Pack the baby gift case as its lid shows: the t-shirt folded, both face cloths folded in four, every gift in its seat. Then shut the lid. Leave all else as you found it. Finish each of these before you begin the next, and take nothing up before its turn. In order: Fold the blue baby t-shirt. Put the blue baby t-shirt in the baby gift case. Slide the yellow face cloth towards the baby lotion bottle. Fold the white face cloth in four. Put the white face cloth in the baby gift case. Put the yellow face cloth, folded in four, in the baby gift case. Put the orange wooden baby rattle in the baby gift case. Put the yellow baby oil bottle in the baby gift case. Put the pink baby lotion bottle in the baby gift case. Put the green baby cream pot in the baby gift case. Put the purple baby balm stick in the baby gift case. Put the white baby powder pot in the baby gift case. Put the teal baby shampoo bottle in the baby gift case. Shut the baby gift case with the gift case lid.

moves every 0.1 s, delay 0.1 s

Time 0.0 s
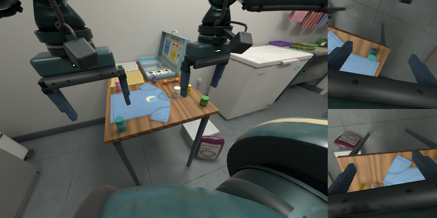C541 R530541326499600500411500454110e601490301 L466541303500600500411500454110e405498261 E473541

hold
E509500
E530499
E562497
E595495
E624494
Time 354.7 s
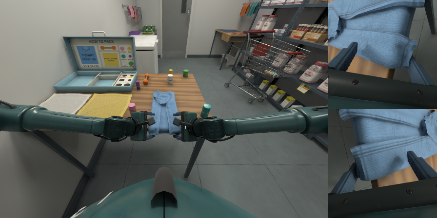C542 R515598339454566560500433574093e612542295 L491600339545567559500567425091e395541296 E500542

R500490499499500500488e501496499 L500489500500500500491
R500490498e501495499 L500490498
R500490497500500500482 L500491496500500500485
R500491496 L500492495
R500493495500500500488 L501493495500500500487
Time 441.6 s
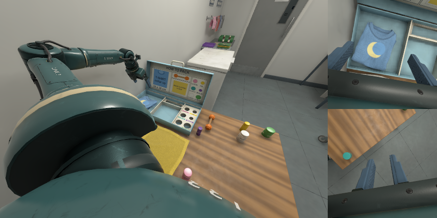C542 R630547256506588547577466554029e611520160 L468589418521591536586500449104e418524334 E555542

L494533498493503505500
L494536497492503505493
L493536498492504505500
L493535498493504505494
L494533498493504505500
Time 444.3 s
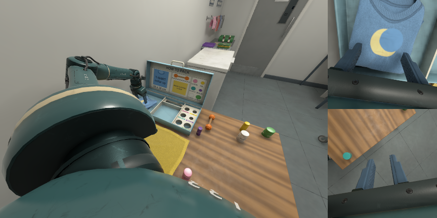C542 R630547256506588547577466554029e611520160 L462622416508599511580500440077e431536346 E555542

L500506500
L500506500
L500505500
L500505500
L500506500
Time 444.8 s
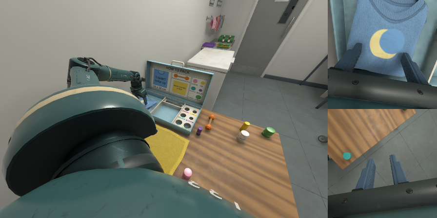C542 R630547256506588547577466554029e611520160 L462625416508599511580500440077e432537347 E555542

L500506500
L500506500
L500505500
L500505500
L500506500
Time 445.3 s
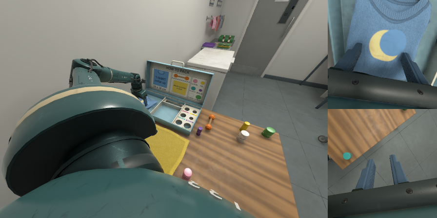C542 R630547256506588547577466554029e611520160 L462628416508599511580500440077e433538348 E555542

L500506501
L500506501
L500506500
L500506500
L500505500
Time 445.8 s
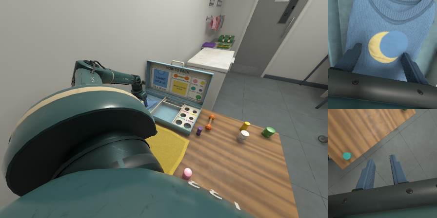C542 R630547256506588547577466554029e611520160 L462631416508599511580500440077e434540348 E555542

L500506500
L500500500
hold
hold
hold
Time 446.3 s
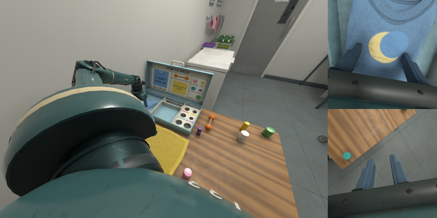C542 R630547256506588547577466554029e611520160 L462632416508599511580500440077e434540348 E555542

hold
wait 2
L501501500500499500503
L502501500500498500503
L503502500500497500503
L506502501500496500500
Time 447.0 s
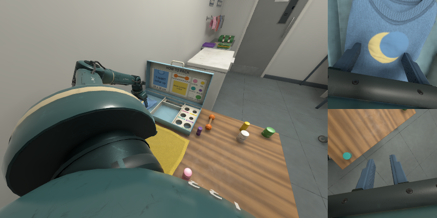C542 R630547256506588547577466554029e611520160 L462632416508599511581500442081e434540348 E555542

L508501501500495500503
L509501500500494500500
L509501500500493500500
L508501500500495500500
L506502500500497500500
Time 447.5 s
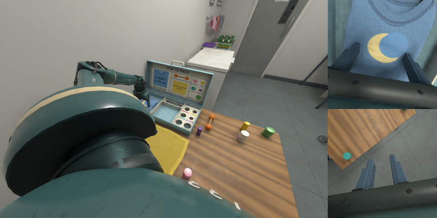C542 R630547256506588547577466554029e611520160 L466632416506599512587501450084e435541349 E555542

hold
hold
L501501500
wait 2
L501499500
L501496500500500499503
L501491500501500499500
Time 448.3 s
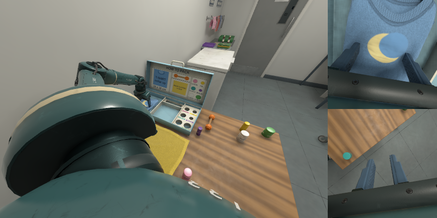C542 R630547256506588547577466554029e611520160 L467632416506599512588501452084e436541349 E555542

L500486500502500499504
L500481499502501498500
L501478500502501498504
L501475500503501497500
L501472500504500497504
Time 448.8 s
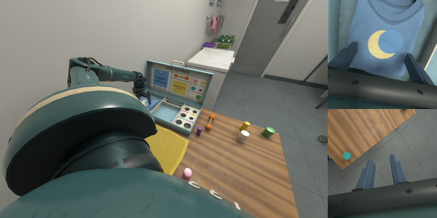C542 R630547256506588547577466554029e611520160 L467624416509598515587500451093e432536347 E555542

L501469500505500497500
L501468500506500497504
L501467500506500496500
L502466500506500496505
L502467501506500497500
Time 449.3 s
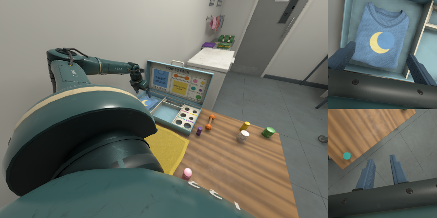C542 R630547256506588547577466554029e611520160 L468607416514596525587500451101e424528341 E555542

L501467501506500497503
L501469500505500497500e489494488
L501472500505500497500
L501480500503500498500
L500487500502500498500
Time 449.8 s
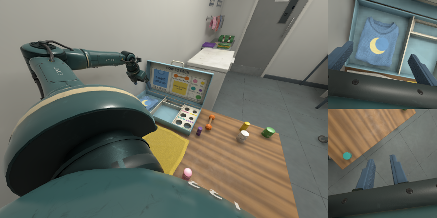C542 R630547256506588547577466554029e611520160 L469590416520592535587500451109e419523334 E555542

L500494500
L500498500
hold
hold
R499501502500502500500 L503500497
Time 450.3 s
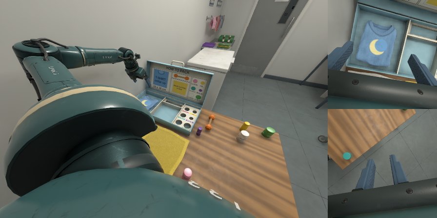C542 R630547256506588547577466554029e611520160 L469586416521591536587499451109e417522333 E555542

R497503505500504500503 L506499492499501501500
R495505510499507500500 L511498485498502501500
R493506514498509501500 L517498479497503501493
R491508518498512501500 L522498473496504502500
R490511521498515501500 L526497467495504502493
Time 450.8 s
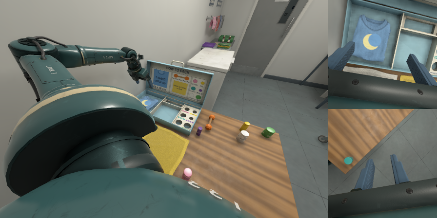C542 R627549261511589544583468546032e612519163 L475586409521592533585499448101e417521332 E555542

R488512522498517501500 L528497463494505502500
R487512523498518501504 L529497462494505502495
R487512524498518501500 L531496461493505502500e504505506
R488512524498518502500 L530496462493505503495e505508508
R488512524498518502500e500490535 L530496462494505502500e507508509
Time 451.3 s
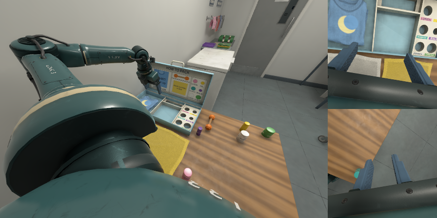C542 R621556273522591535594471518036e614515178 L490583388519596521580497441087e418520333 E555542

R487513524498518501503 L530497461494505502495
R486513523498517502500 L529498461494505502500
R485515523499517503500 L528500460494505502496
R484517522499517504500 L526502460495505502500
R483518522500516505500 L524505459496505502495
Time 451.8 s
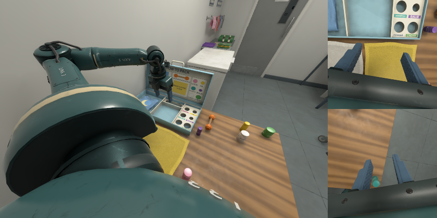C542 R613563286527593524596475488039e613511197 L505582367516598509575494434077e423525339 E555542

R481520523501515506500 L521508458497505502500
R480523522501514507503 L519511457498505502495
R479524522502514507500 L518513457498504502500
R478524522503514507500 L517513457498504501495
R478524522503514508500 L517513457498504501500
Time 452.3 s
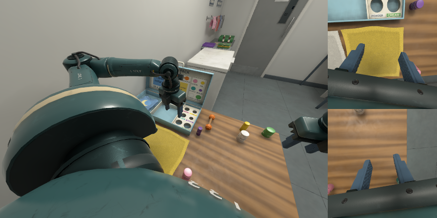C542 R603575298521596519591487461042e611516214 L516587344513599504569494428063e432534347 E555542

R479524522502514508500e492512524 L517514456498505502495
R479524522502514508500 L517514457498505502500e537529514
R478525523502514508500 L517513457498504501495e541528511
R478524523503513508500 L517513457498504501500
R479524522503513508500 L517514456498504502496
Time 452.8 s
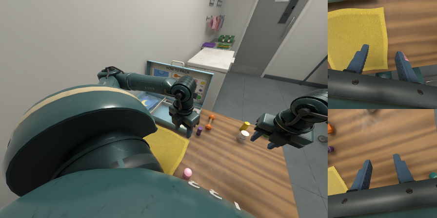C542 R591588310511598518579502438042e606524227 L525594321511599500563493423053e450549355 E555542

R480523521503513508500 L517513458499504502500
R481522520502513507500 L516512461499504501497
R483519518502511506500 L513510466499504501500
R486515514502509505500 L510508473499503501500
R491510510501506503500 L507506481499502501500e522507496
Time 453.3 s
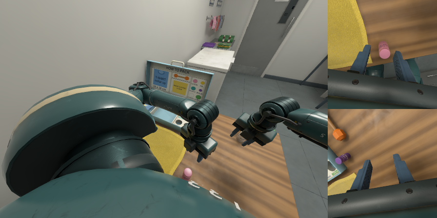C542 R581600320502598520562515423042e600533237 L533601300507600498558494419046e476565354 E555542

R494506507501504502500 L505504488e514500499
R497503503 L502502494
hold
R500500500
hold
B500500501
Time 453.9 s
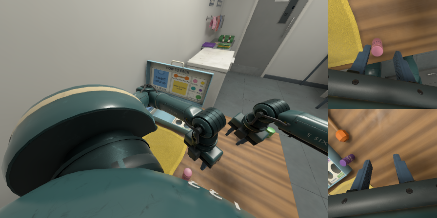C542 R579602323500598521557517420042e598536240 L534602296507600497557494418046e483567353 E555542

B499502508
B497505522
B494509538
B492512552
B490514562
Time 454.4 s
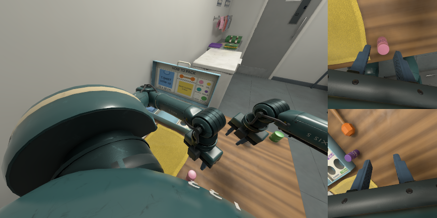C542 R579602323500598521557517420042e598536240 L534602296507600497557494418046e482567353 E555542

B489515569
B489516571
B489515568
B490514563
B491512554
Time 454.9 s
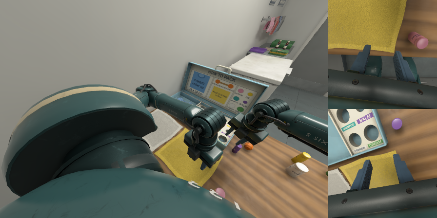C542 R579602323500598521557517420042e598536240 L534602296507600497557493418046e483567352 E555542

B494509541
B496506527
B499502512
hold
hold
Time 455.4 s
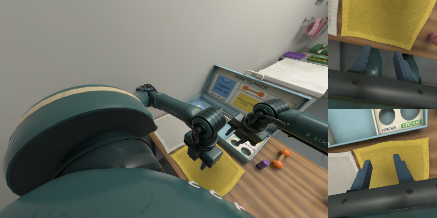C542 R579602323500598521557517420042e598536240 L534602296507600497557493418046e483567353 E555542

hold
hold
R500500500 E498500
E482501
E453503
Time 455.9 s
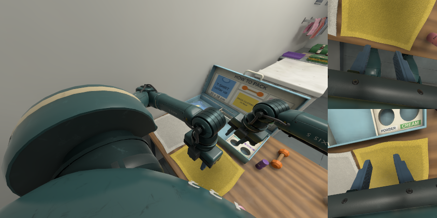C542 R579602323500598521557517420042e598536240 L534602296507600497557494418046e483567353 E555542

E419505
E390507
E375508
E375508
E392507
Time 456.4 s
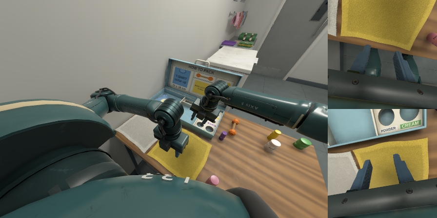C543 R536602346492598520585517450042e587535278 L506602304508600500585494448046e436566335 E531543

E424505
hold
hold
hold
hold
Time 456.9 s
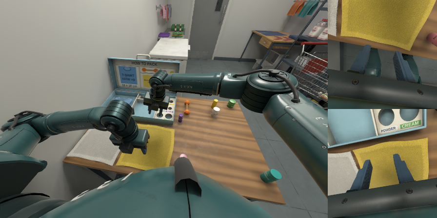C545 R489601350485598515598517487042e563535307 L478601299507600503599494485046e401566301 E508545

hold
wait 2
R499503500500500499500 L500504500
R499508500499500498500 L500508499500500501497
R498514500498500497500 L500514498
R497519499498500496500 L500520498499500501500
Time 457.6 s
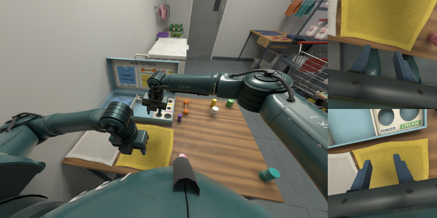C545 R488603351486598514598516487042e561536308 L478603299506600503599494486042e401566300 E508545

R496524499498500495500 L500526498499500502500
R496527500498500495500 L500529498499500503500
R496528500498501495500 L500530497499500502500
R496528500498501494497 L500530497499500502497
R496526499498500495500 L499527497499500502500
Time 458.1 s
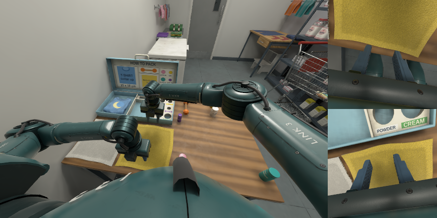C545 R486616350494599510599507486042e551543307 L478617298503600501599497486043e401572297 E508545

R497523499498500496500 L500524498
R498520500 L500521499500500501500
R499517500500500498500 L500518499
R500514501500500499500 L500514499
R499511500 L500511499
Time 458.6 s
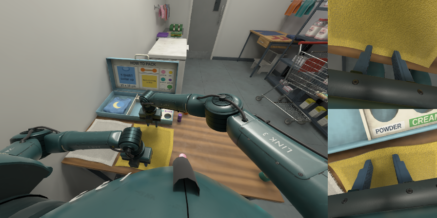C545 R485628350501600507599500485039e542551304 L478629297500600500599500486040e402577294 E508545

R500507500 L500508500
R500505500 L500505500
hold
L500500500
hold
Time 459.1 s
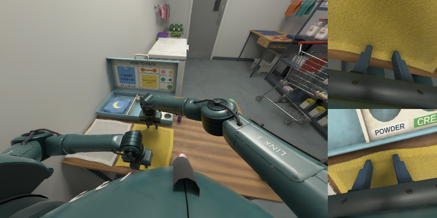C545 R484631351501600507599500485039e540553303 L478633297500600500599500486040e402578293 E508545

hold
R500501500 L500501500
R500502500 L500502500
R500503500 L500503500
R500504500 L500504500
R500504500 L500504500
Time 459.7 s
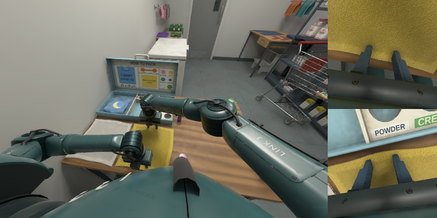C545 R484632351501600507599500485039e540553303 L478634297500600500599500486040e402578293 E508545

R500505500 L500504500
hold
L500504500
R500504500500500500492 L500504500499500500493
hold
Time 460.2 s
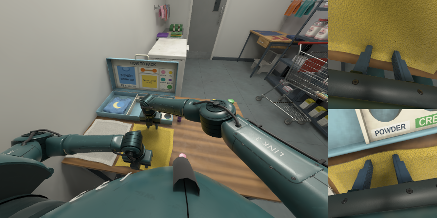C545 R484633351501600507599500485039e539554303 L478634297500600500599500486039e402578293 E508545

hold
L499504500500500501497
hold
hold
R501504500499500499492 L499503500500500500494
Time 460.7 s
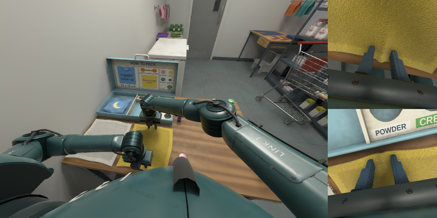C545 R484633351501600508599500485032e540554303 L478634297500600500599500486030e402578293 E508545

hold
L499504500
R501505500500500500500
R501505500500500500492 L499504500499500500490
R501504500
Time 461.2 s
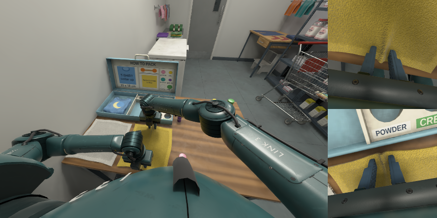C545 R484633351501600507599500486020e539554303 L478634297500600500599500486020e402578293 E508545

R501504500500500500497
hold
R501505500500500499495 L499504500500500501494
hold
R501504500
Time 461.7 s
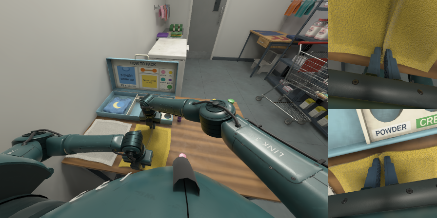C545 R484633351501600508599500486009e539554303 L478634297500600500599500485009e402578293 E508545

hold
R501504500499500500495 L498504500499500500495
R501504500500500500495 L498504500499500500495
L498504500
R500505500
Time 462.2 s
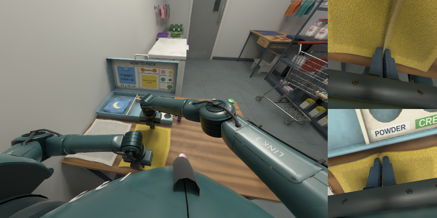C545 R484632351501600508599500486004e539554303 L478634297501600500599499485004e402578293 E508545

hold
R500504500499500500490
hold
hold
hold
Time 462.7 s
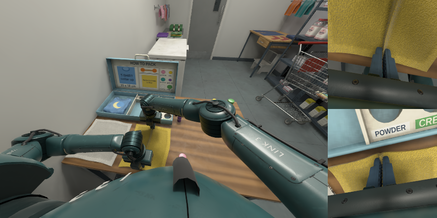C545 R484632351501600507599500486004e539554303 L478634297501600500599499485004e402578293 E508545

hold
R500501500 L498501500
R500497500 L499497500
R501491501501501501500 L500491500500499501490
R501484501 L501483500
R502477502500500501500 L501477501
R502473502500500501500 L502473501
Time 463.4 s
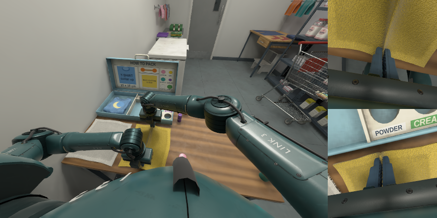C545 R485627351500600508599501485004e542551304 L478629297500600500599500486004e403577294 E508545

R503471502500500501500 L503471501
R504470502500500501500 L504471501
R506469503 L506470502e509489515
R509470504 L509470502500500499500e510480521
R513469504 L513469503e512473526
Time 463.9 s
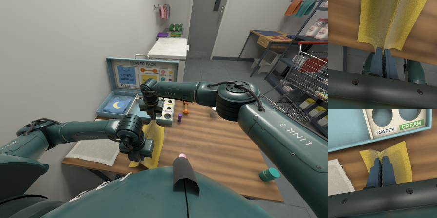C545 R487611352499600508599502486004e548542306 L480613298500600500599500486004e406573300 E508545

R515469504 L515469503499500498500e514469525
R517468504500501499500 L517468503499500498500e514466524
R517469504 L518469503499500497500e514465521
R518469505500500499500 L518470504e516474517
R520471505499500499500 L520471504499500497500e518482513
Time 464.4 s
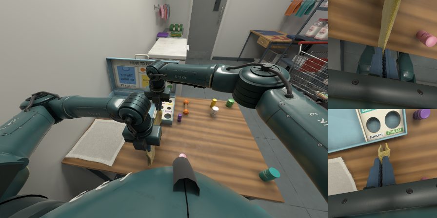C545 R496594354500600508599502485004e557532308 L489596300503600500599497486004e413556313 E508545

R524476504499500498500 L524475503499500497500e520480513
R528481504 L528481503499500497500e523479513
R533488503500500498500 L533488503499500497500
R537494502 L537493502499500496500
R540498502500500498500 L540497502500500495500
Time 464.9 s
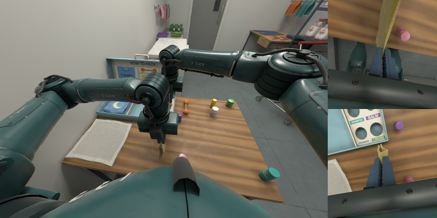C545 R510584356502600507599499485004e567525307 L503585301508600498599492486004e425546320 E508545

R542499502499500498500 L541500502500500495500
R542500502499500497500 L542501502500500496500
R542501502 L542501503499500496500
R541502501500500498500 L541501502499500495500
R541503501500501497500 L540503502500500495500
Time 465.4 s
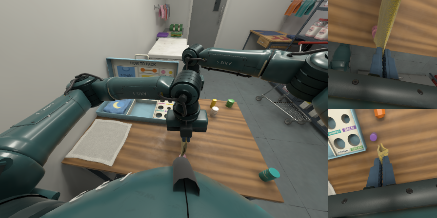C545 R532584357505600507599496485004e584524303 L525585302515599497598485486004e444547323 E508545

R539506500499500497500 L539506501500500495500
R536509499499500497500 L537510500500500495500
R533513499500500497500 L534514500500500495500
R531516498500500497500 L532517499500500495500
R530517497499500497500 L530518498499500495500
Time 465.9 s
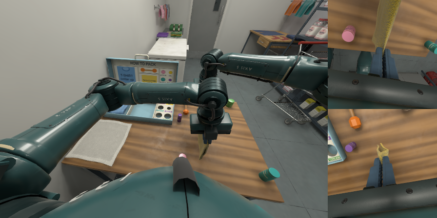C545 R552588357510599506598491485004e596525298 L545590302522597496596477486004e459549321 E508545

R529517497499500497500 L528518498499500495500
R525516497500500497500 L524516499500500496500
R520513498500500497500 L520512498500500497500
R514508499 L514509499500500497500
R509505499 L509506500
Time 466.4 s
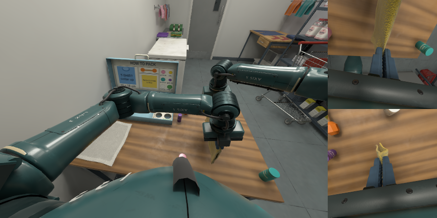C545 R565596356514599506598487485004e603529295 L558598301528596495595471486004e468554318 E508545

R504503499
L501500499
R500500500
L500500500
hold
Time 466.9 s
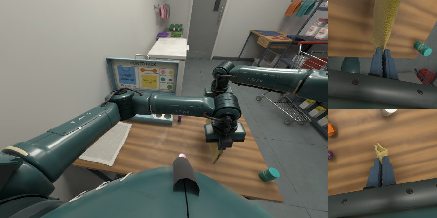C545 R567597355515599506598486485004e604529294 L560599301529595496594470486004e470555317 E508545

hold
hold
hold
hold
hold
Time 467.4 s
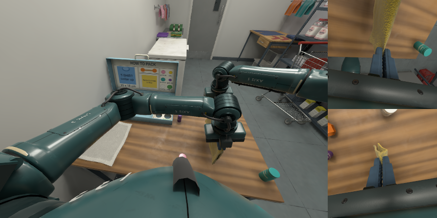C545 R567597355515599506598486485004e604529294 L560599301529595495594470486004e470555317 E508545

hold
hold
R502503500 L501503500500500499500
R503507500499500499500 L503507500
R504512500 L504512500
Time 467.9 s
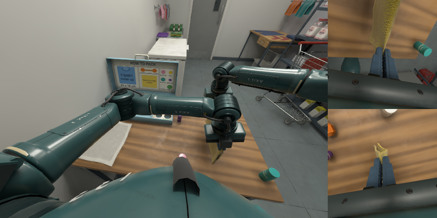C545 R567598356515599506598486485004e604529294 L560600301530595496594470486004e470556317 E508545

R504515500 L505516500
R501517500 L501518500
R496518500 L496518500500499500500
R490518501 L490517502500499501500
R486516502 L486516503501500502500
